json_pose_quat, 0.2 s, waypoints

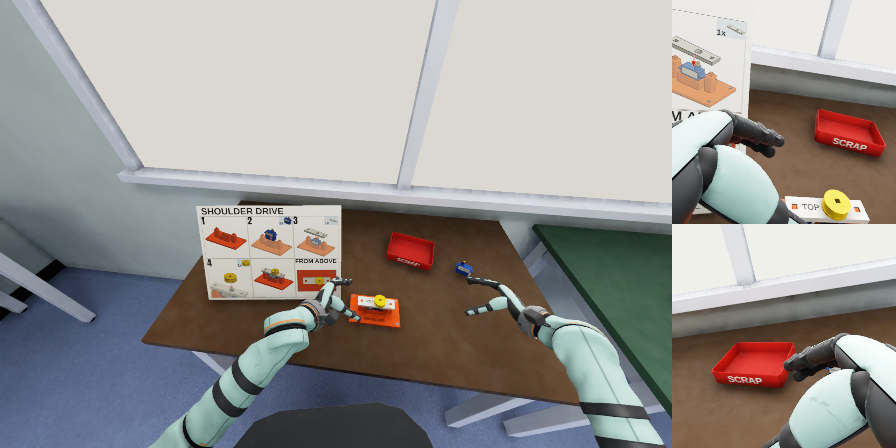R 363 -366 152, 41 71 -58, 87 -50 0, 81, tips 13 -10 103, 18 89 104, 3 89 105. L 375 -68 152, 7 -82 -57, -100 -9 0, 81, tips 13 10 103, 18 -89 104, 3 -89 105. Base. Camera 87 -3 676, 73 -6 -68, -7 -100 0
{"right": {"position": [0.363, -0.366, 0.152], "rotation": [0.232, -0.769, -0.444, -0.397], "gripper": 0.081, "thumb": [0.013, -0.010, 0.103], "index": [0.018, 0.089, 0.104], "middle": [0.003, 0.089, 0.105]}, "left": {"position": [0.375, -0.068, 0.152], "rotation": [0.312, 0.656, -0.597, 0.341], "gripper": 0.081, "thumb": [0.013, 0.010, 0.103], "index": [0.018, -0.089, 0.104], "middle": [0.003, -0.089, 0.105]}, "base": [0.000, 0.000, 0.000]}

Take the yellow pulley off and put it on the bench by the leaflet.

{"right": {"position": [0.361, -0.367, 0.152], "rotation": [0.232, -0.768, -0.444, -0.398]}, "left": {"position": [0.373, -0.069, 0.152]}, "base": [0.012, 0.013, -0.014]}
